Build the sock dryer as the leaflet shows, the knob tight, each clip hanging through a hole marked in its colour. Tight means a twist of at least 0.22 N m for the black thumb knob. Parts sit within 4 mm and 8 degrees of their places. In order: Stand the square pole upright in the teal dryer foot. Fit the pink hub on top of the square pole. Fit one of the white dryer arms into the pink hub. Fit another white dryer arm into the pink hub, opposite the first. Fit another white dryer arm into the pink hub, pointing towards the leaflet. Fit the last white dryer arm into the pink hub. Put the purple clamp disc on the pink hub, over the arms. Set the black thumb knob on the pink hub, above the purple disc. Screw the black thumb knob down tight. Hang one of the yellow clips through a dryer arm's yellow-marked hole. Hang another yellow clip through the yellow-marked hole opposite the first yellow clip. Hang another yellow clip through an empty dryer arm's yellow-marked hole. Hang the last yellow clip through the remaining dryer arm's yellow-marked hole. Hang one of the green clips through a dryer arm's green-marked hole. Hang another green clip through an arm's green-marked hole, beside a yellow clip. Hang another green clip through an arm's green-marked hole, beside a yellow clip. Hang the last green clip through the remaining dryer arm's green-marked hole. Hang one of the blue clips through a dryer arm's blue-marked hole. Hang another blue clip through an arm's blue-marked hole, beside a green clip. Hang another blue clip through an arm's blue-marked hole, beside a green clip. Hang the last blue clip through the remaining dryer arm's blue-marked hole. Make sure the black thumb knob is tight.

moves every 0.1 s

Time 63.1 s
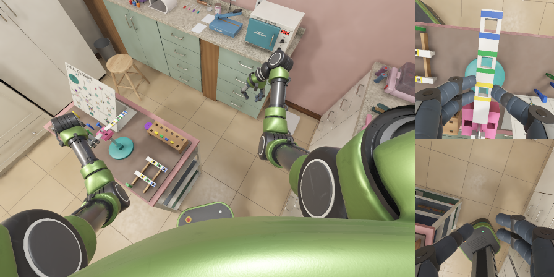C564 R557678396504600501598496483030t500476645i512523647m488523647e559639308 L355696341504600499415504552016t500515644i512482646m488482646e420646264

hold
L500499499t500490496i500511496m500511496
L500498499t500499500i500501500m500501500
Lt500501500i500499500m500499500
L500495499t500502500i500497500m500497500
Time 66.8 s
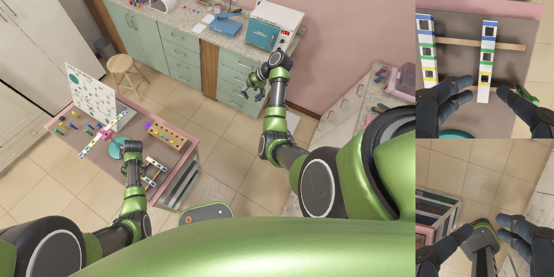C564 R557678396504600501598496483030t500476645i512523647m488523647e559639309 L407732309500600500447500415030t500524645i512476646m488477646e440654243

L500509499500499500500
L499518499500498500500
L499524499
L498523500
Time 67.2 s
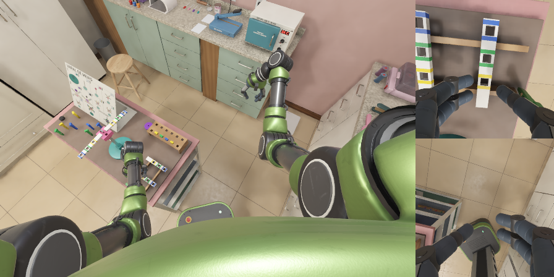C564 R557678396504600501598496483030t500476645i512523647m488523647e559639309 L407736309500600500448500414030t500524645i512476646m488477646e440653245

L499521499
L500518499t500497500i500504500m500503500
L500513499m500504500
L500508499i500504500
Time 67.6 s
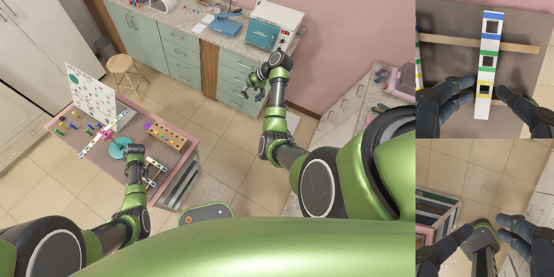C564 R557678396504600501598496483030t500476645i512523647m488523647e559639308 L407742309500600500448500414026t500523645i512479646m488479646e439653247

Lt500497500i500504500m500504500
L500502499t500497500i500504500m500504500
Lt500497500i500504500m500504500
Lt500497500i500504500m500504500
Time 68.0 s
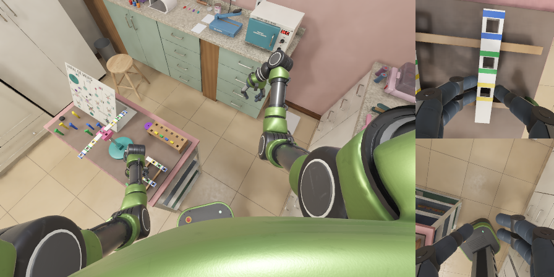C564 R557678396504600501598496483030t500476645i512523647m488523647e559639309 L407744309500600500448500414019t500520645i512483647m488483646e439653248

L500500499500501500500t500501500i500499500m500499500
L500500499500502500500t500491497i500506498m500506498
L500500499500503500500t500482492i500514494m500514494
L500499499t500475488i500520492m500519492
L500491499t500477489m500519492
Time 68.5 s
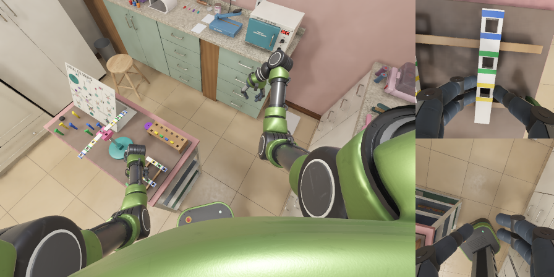C564 R557678396504600501598496483030t500476645i512523647m488523647e559639309 L407744309500600500447500415016t500518644i512484646m488484646e439653248

L500482499i500520492m500520492
L500475499
L500474499501499500500
L500481498
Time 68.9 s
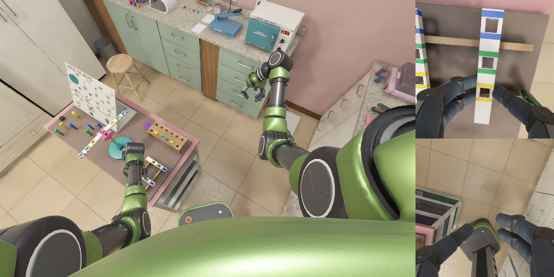C564 R557678396504600501598496483030t500476645i512523647m488523647e559639309 L407737309500600500446500416016t500517643i512484646m488484646e440653245

hold
L499496499
hold
hold
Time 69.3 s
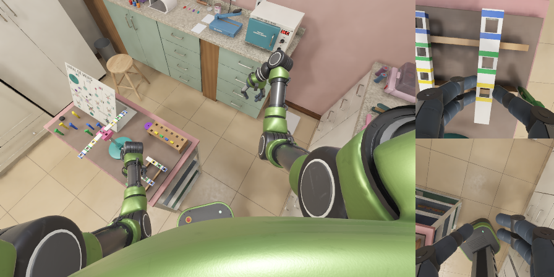C564 R557678396504600501598496483030t500476645i512523647m488523647e559639309 L407735309500600500447500415016t500517643i512484646m488484646e440654244

hold
L498498503503495499500
L496497507507489499500
L494495512511484499500
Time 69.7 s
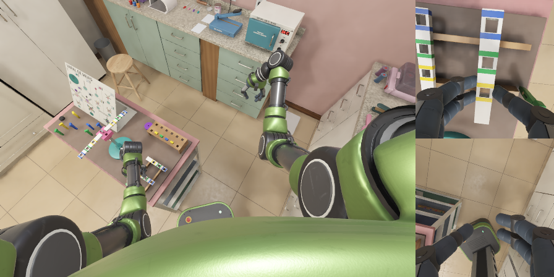C564 R557678396504600501598496483030t500476645i512523647m488523647e559639309 L407735309500600502449502414016t500517643i512484646m488484646e440654244

L493493515512480499500t500479491
L493491516513479499500
L493489517513478499500
L493487517513478500500
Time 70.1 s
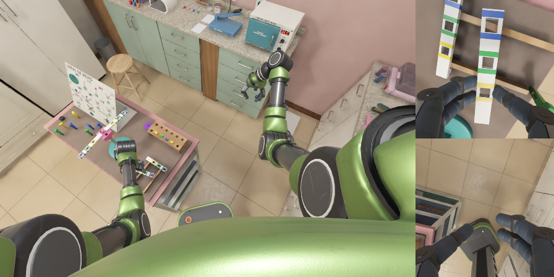C564 R557678396504600501598496483030t500476645i512523647m488523647e559639309 L404732315499599516471515406016t500517644i512484646m488484646e439654244

L493485517513478500500
L493483517512478499500
L493482517512478499500
L492480517512477499500
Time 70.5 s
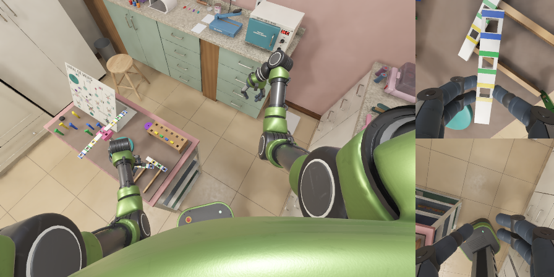C564 R557678396504600501598496483030t500476645i512523647m488523647e559639309 L402727321494596529494528404016t500517644i512484646m488484646e439654243

L492479517512477499500
L491477517511477498500
L490476517510477498500
L489474516510477498500
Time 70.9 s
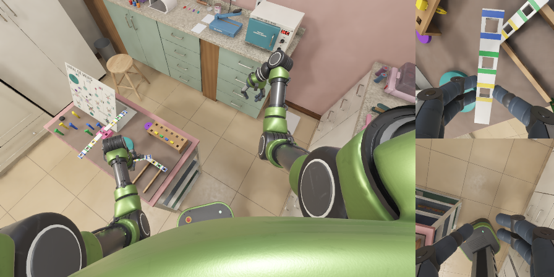C564 R557678396504600501598496483030t500476645i512523647m488523647e559639309 L399720327487592538519540410016t500517644i512484646m488484646e439654243

L489474515510476498500
L488473514509476498500
L487473514509476497500
L486472514508476497500
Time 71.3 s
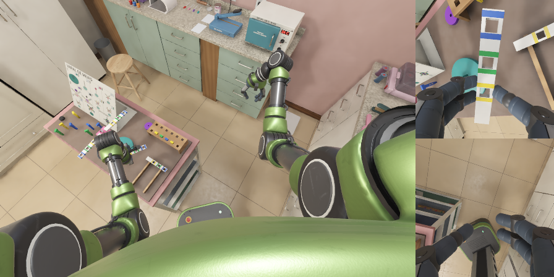C564 R557678396504600501598496483030t500476645i512523647m488523647e559639309 L395712333478588542542548423016t500517644i512484646m488484646e438653245

L485472513508476497500
L484472512507476497500
L483472511507476496500
L482472510506476496500
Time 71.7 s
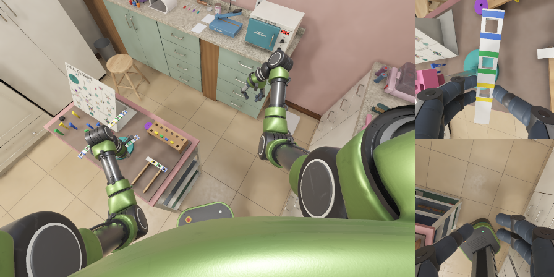C564 R557678396504600501598496483030t500476645i512523647m488523647e559639309 L390703337469585542562551441016t500517644i512484646m488484646e436653247

L481473510506476495500
L480473509506476495500
L479473509505476495500
L478475508505476495500
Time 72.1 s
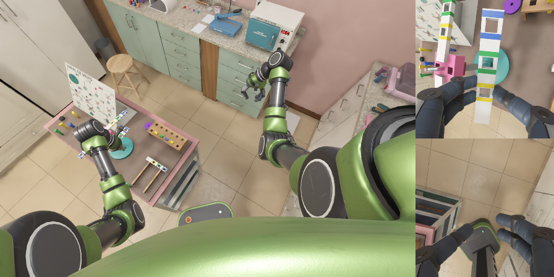C564 R557678396504600501598496483030t500476645i512523647m488523647e559639308 L384695340463585538578551463016t500517644i512484646m488484646e433652251

L477475509504476494500
L476477508504475494500
L475478509504475493500
L475480508503475493500
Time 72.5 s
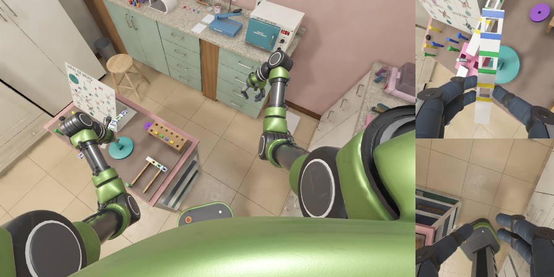C564 R557678396504600501598496483030t500476645i512523647m488523647e559639308 L376688343459586531588546488016t500517644i512484646m488484646e429650256

L474481508503476493500
L474482509503476493500
L473484509503476492500
L474486509502476491500
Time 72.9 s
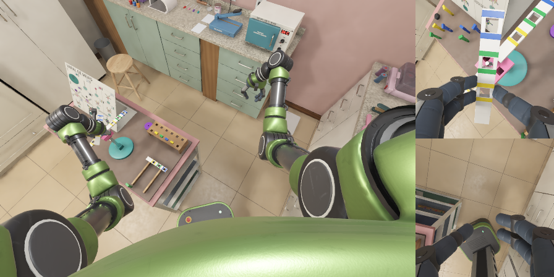C564 R557678396504600501598496483030t500476645i512523647m488523647e559639308 L368682346459588523591539513016t500517644i512484646m488484646e423647262

L473488510502477491500
L474490511502477490500
L474492512502477490500t500480491i500520491m500520491
L476495512501477489500
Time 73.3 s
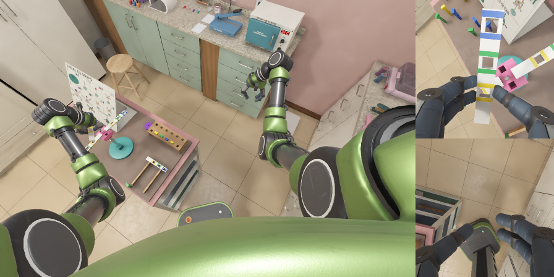C564 R557678396504600501598496483030t500476645i512523647m488523647e559639308 L359679349464592514588529537016t500517644i512484646m488484646e416643268

L477498514501477489500
L480501514500478488500
L482504516500478488500
L485507516500478487500
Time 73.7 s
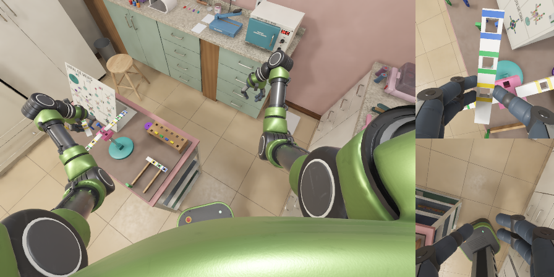C564 R557678396504600501598496483030t500476645i512523647m488523647e559639308 L353679354474596506579518558016t500517644i512484646m488484646e408637275

L488510518500478487500
L492514518499479487500
L496517518499480487500
L501519516498482488500
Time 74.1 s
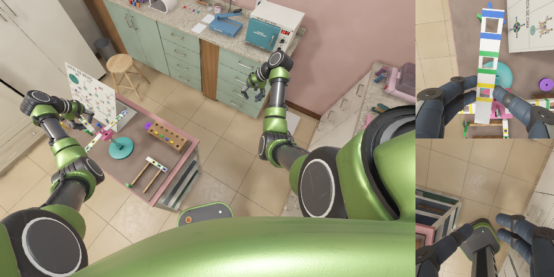C564 R557678396504600501598496483030t500476645i512523647m488523647e559639308 L350683359486599501567509574016t500517644i512484646m488484646e402630281

L504518513498484489500
L504512508499489493500
hold
L502501500
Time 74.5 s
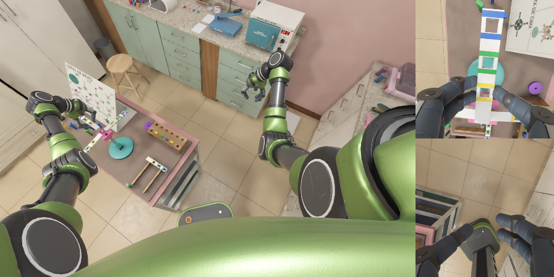C564 R557678396504600501598496483030t500476645i512523647m488523647e559639308 L351689363497600497555504584016t500517644i512484646m488484646e399625284

hold
L501499499500500500500
L501499499
hold
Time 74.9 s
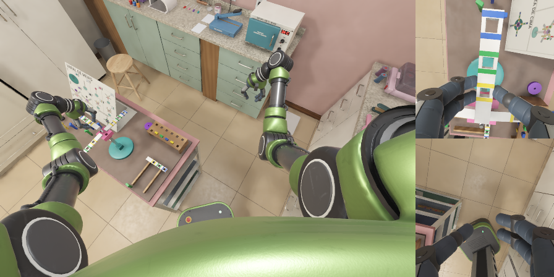C564 R557678396504600501598496483030t500476645i512523647m488523647e559639308 L351689364497600498554503584016t500517644i512484646m488484646e399625284

hold
hold
hold
L501498498
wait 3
L501499499
L501501499
L501503499
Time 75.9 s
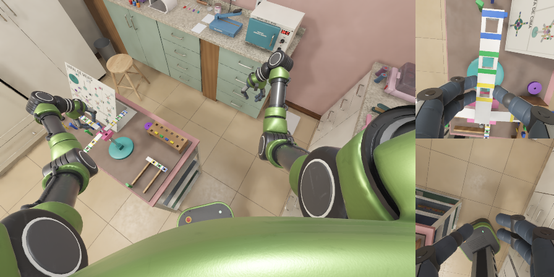C564 R557678396504600501598496483030t500476645i512523647m488523647e559639308 L351689364497600497554503584016t500517644i512484646m488484646e399625284

L501505499
L501505498499499500500
L500505498
L500505499
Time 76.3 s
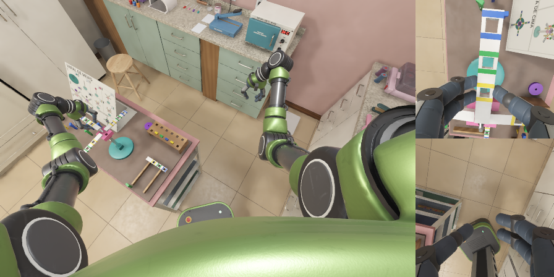C564 R557678396504600501598496483030t500476645i512523647m488523647e559639308 L351691364498600497553504585016t500517644i512484646m488484646e399625285

L501506499500500500500
L501506499
L501506499
L501506498t500480492i500521490
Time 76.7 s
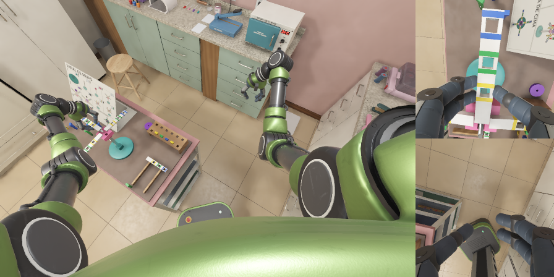C564 R557678396504600501598496483030t500476645i512523647m488523647e559639308 L351693364498600497553504585016t500517644i512484646m488484646e399625285

L501505498
L501505498
L501506499
L501505499
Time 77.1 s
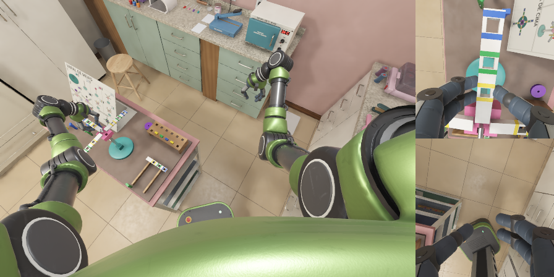C564 R557678396504600501598496483030t500476645i512523647m488523647e559639308 L351695363498600497553504585016t500518644i512485645m488485646e399624285

L501503499
hold
L501500498
hold
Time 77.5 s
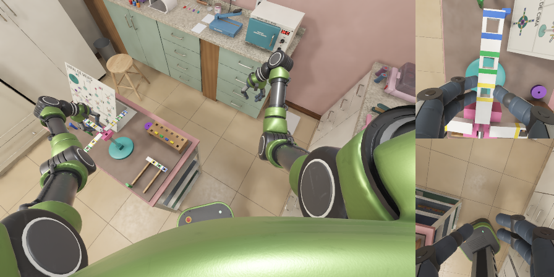C564 R557678396504600501598496483030t500476645i512523647m488523647e559639308 L351696364498600497553504585016t500518644i512485645m488485646e398624285

hold
hold
Lt500484494i500515494m500515494
L501498499t500494498i500505498m500505498
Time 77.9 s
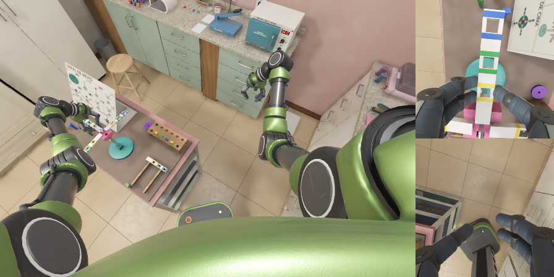C564 R557678396504600501598496483030t500476645i512523647m488523647e559639308 L351696364498600497553504585016t500518644i512485646m488485646e398624285

L501497499t500501500i500499500m500499500
L501494499t500502500i500498500m500498500
L499483500500501500500t500503500i500497500m500497500
L497470500499501499500t500503500i500497500m500497500
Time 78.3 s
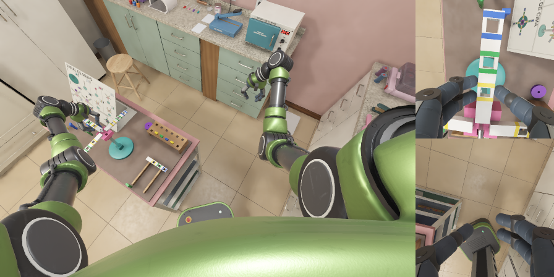C564 R557678396504600501598496483030t500476645i512523647m488523647e559639308 L351695364498600497553504584021t500521645i512482646m488483646e399624285

L493458503498502497500
L491455503496503496500i500496500m500496500
L492465503
Lt500501501i500497501m500497501
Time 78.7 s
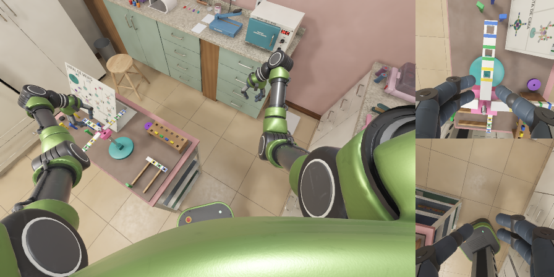C564 R557678396504600501598496483030t500476645i512523647m488523647e559639308 L348682365501600494556505583027t500523645i512479646m488479646e395619288

hold
L500497499500500499500t500501501
Lt500501500i500499500m500499500
hold
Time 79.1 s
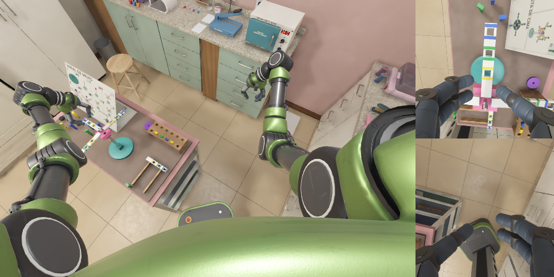C564 R557678396504600501598496483030t500476645i512523647m488523647e559639308 L348681365502600493556505583030t500524646i512477647m488477647e394617289

hold
B500499502
B501498508
B502495518
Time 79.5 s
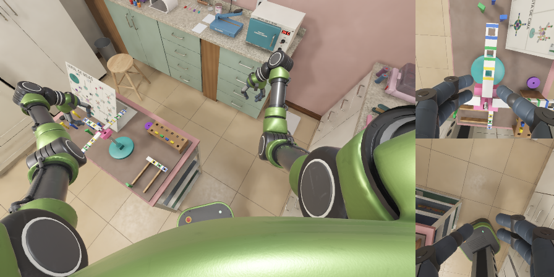C564 R557678396504600501598496483030t500476645i512523647m488523647e559639308 L348681365502600493556505583031t500525645i512476647m488476647e394617289

B504492528
L501499499 B505489538
B506487547
B507484555
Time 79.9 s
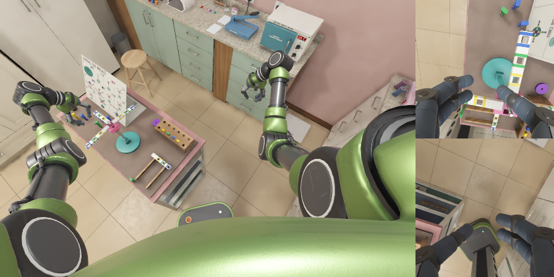C564 R557678396504600501598496483030t500476645i512523647m488523647e559639308 L348681365502600493556505583031t500525645i512476647m488476647e394617289

B508482562
B510480569
B511479575
B511478579
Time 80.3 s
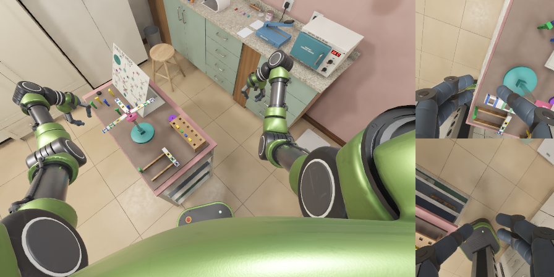C564 R557677396504600501598496483030t500476645i512523647m488523647e559639308 L348681365502600493556505583031t500525645i512476647m488476647e394617290

B511477582
B512477585
B513476587
B512476587
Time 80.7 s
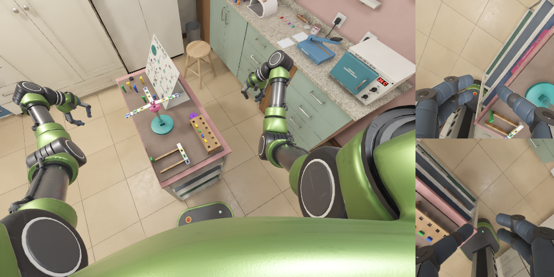C564 R557678396504600501598496483030t500476645i512523647m488523647e558639311 L348681365502600493556505583031t500525645i512476647m488476647e393617287

B512476585
B511477583
B511478579
B510479575
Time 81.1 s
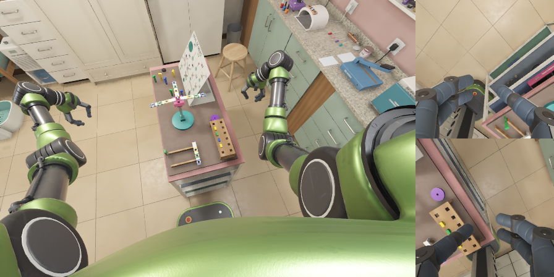C564 R557678396504600501598496483030t500476645i512523647m488523647e559639308 L348681365502600493556505583031t500525645i512476647m488476647e394617289

B510480569
B509482563
B507485555
B506487547
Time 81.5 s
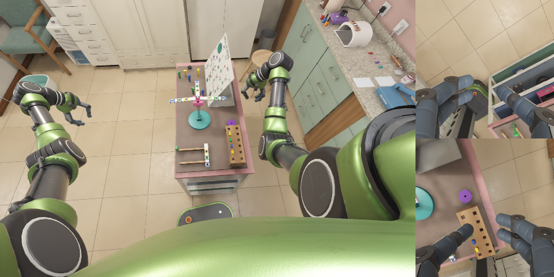C564 R557678396505600501598496483030t500476645i512523647m488523647e559639308 L348681365502600493556505583031t500525645i512476647m488476647e394617289

B505489538
B504492529
B502495519
B501497509
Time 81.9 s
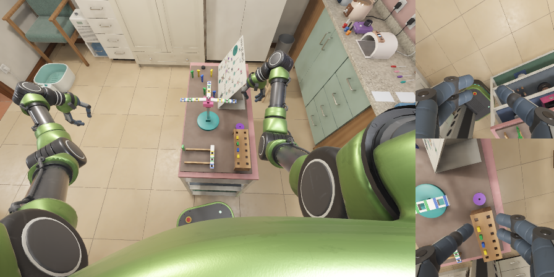C564 R557678395505600501598496483030t500476645i512523647m488523647e559639308 L348681365502600493556505583031t500525645i512476647m488476647e394617288

hold
hold
hold
hold
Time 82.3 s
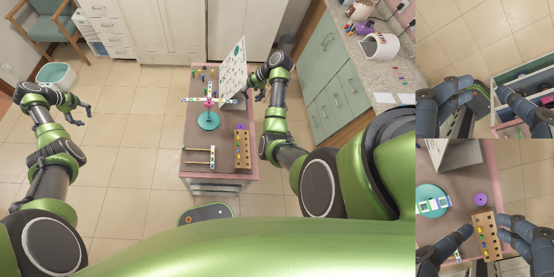C564 R557678396504600501598496483030t500476645i512523647m488523647e559639308 L348681365502600493556505583031t500525645i512476647m488476647e394617289

hold
R500503499e500502502 L501502499e499500502
R501510499e500509502 L501509498e499507502
R501519499e500517502 L501519498e499515502
R501528499e500524501 L501528498e499521502
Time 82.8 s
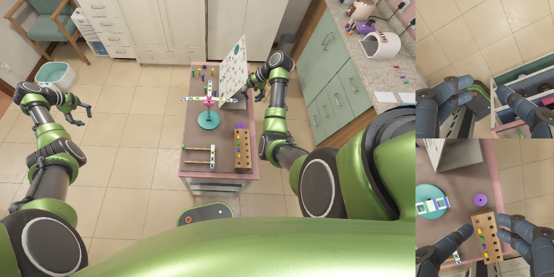C564 R557678396504600501598496483030t500476645i512523647m488523647e559639308 L348681365502600493556505583031t500525645i512476647m488476647e394617289

R501532499e500527501 L501532499e498524503
R500532499e500528501 L501531499e499525503
R500529499e500528502 L501528499e499525502
R500527498e500527502 L501526499e499525502
